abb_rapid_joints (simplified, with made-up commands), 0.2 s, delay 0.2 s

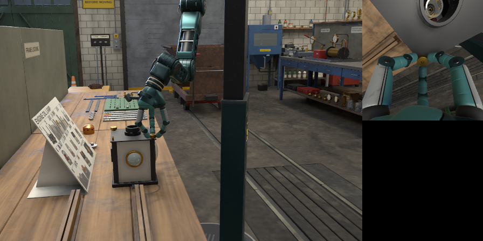R joints -91 32 76 -25 -77 -140, 118 523 186, -1 -1 -100, -65 -76 1, 24, tips 0 -21 151, 18 10 151, -18 10 152. Torso joints 827. Base. Camera -255 1669 517, 22 -95 -23, -97 -23 -1
MoveAbsJ [-90.7,32.2,75.6,-25.2,-77.3,-140.2], v10, fine, tool0;
g_MoveTo 24.5;
Set_thumb [0.0,-20.6,151.4];
Set_index [17.7,10.2,151.4];
Set_middle [-17.8,10.3,151.8];
Set_torso [826.9];
Set_base [0.0,0.0,0.0];

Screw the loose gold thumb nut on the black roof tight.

MoveAbsJ [-87.1,29.5,80.3,-6.8,-70.7,-169.8], v400, fine, tool0;
g_MoveTo 23.9;
Set_thumb [0.0,-20.7,151.4];
Set_index [17.2,9.4,151.9];
Set_middle [-17.6,10.6,151.7];
